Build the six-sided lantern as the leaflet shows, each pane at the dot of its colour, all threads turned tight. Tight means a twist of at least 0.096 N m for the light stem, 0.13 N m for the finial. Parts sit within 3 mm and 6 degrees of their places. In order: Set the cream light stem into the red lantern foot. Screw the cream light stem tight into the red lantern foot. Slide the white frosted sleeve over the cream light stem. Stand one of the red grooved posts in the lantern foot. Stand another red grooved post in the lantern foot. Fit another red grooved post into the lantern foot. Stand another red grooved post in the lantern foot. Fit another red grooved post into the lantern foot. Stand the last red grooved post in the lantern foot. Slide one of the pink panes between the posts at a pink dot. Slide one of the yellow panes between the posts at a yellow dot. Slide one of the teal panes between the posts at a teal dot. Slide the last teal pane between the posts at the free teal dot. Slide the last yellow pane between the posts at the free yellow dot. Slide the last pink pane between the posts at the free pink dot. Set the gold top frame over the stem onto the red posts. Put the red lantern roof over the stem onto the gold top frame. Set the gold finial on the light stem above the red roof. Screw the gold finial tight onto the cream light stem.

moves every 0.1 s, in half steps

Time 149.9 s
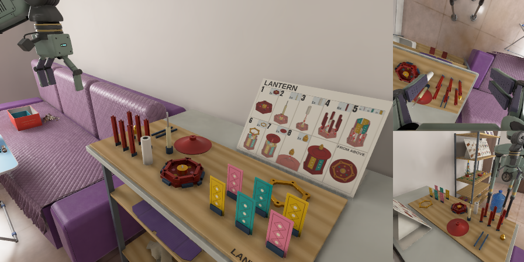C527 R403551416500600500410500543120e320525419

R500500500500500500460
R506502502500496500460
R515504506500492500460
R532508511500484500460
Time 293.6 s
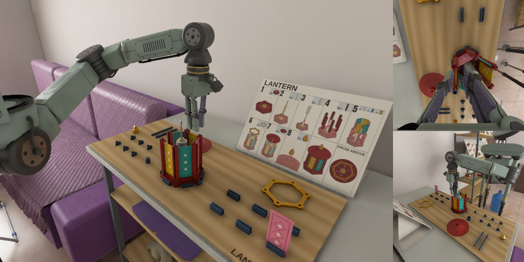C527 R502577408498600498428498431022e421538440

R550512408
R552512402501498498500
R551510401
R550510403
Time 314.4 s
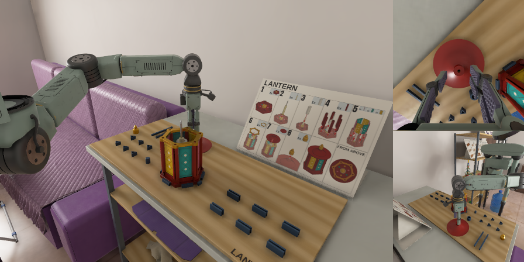C527 R497603457500600500508500400050e408545446

R499518497
R499530497
R498534499500500500467
R500530500
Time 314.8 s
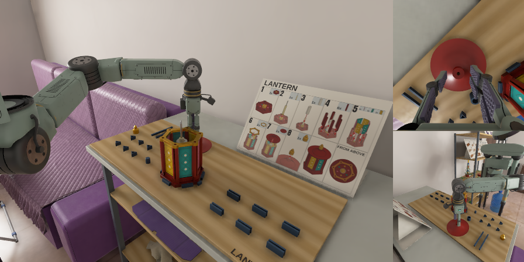C527 R497608456500600500508500400049e407548446

R500520500
hold
R500504500
hold
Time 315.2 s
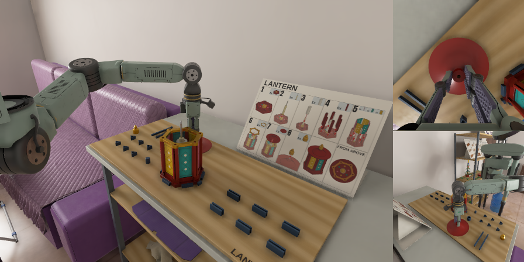C527 R497610456500600500508500400026e407549447

hold
hold
hold
R500486500
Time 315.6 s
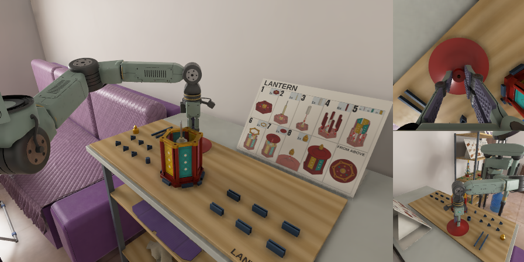C527 R497610456500600500508500400026e407549447

R499468497
R498442493
R497422484
R496408475
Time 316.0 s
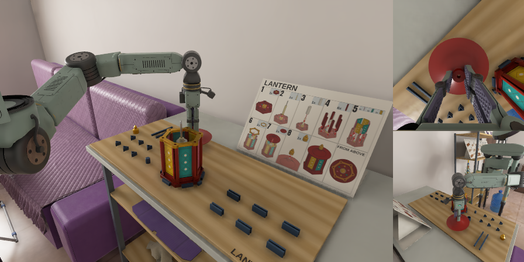C527 R497600455501600500508500400025e407544445

R494400468
R493398466
R493396466499500502500
R494396464
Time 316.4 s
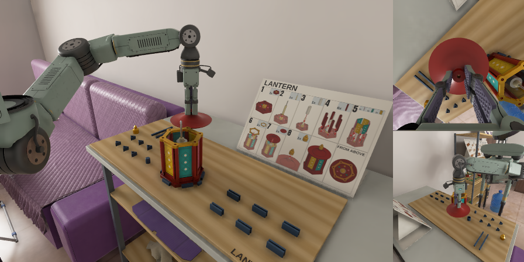C527 R496579448501600500508500400025e407533441

R495398462
R491406454e509476486
R490418445e508484490
R487446425e500482489
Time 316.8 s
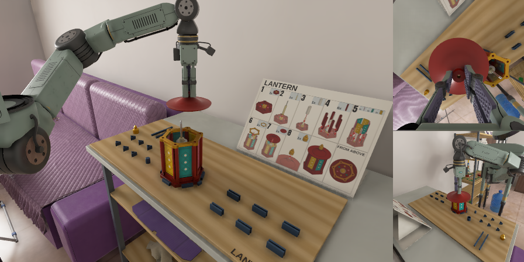C527 R494558437500600500508500400025e408527438

R483474407
R480496397e494498500
R480508397e504514508
R484514409e508512507
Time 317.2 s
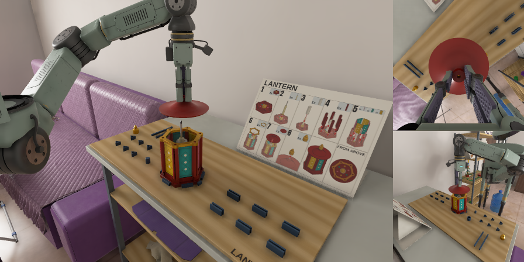C527 R491557416500600501508501400025e407525437

R487514425
R491514448
R495512473
R500508489
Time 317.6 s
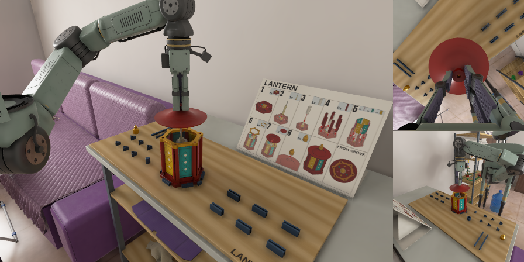C527 R489560407500600500508500400025e408525437

R499504497
hold
hold
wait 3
R500510500
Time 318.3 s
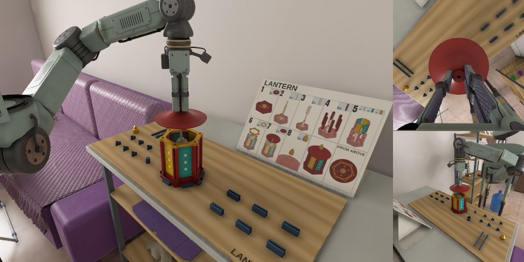C527 R489560407500600500508500400025e408525437

R500520500
R502526501
R502526501
R500528500
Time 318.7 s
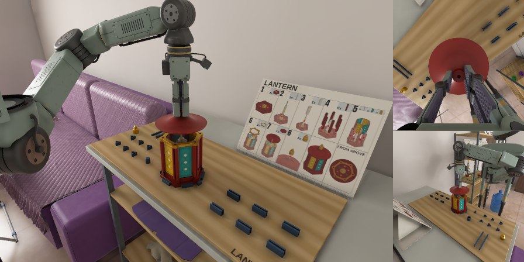C527 R489564407500600500508500400025e408527438

R499530502
R500532500
R501530498
R500526500
